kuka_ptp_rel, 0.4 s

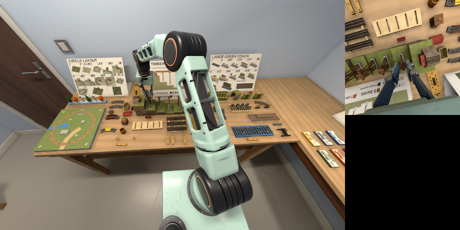R joints -14 49 18 71 -14 61 32, 592 259 142, 1 3 -100, -1 100 3, 22. Torso joints 429. Base. Camera -5 131 698, 61 -4 -79, -6 -100 0

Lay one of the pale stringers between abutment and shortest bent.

PTP_REL {A1 0.49, A2 -2.99, A3 2.86, A4 1.49, A5 -1.27, A6 2.15, A7 -0.59}
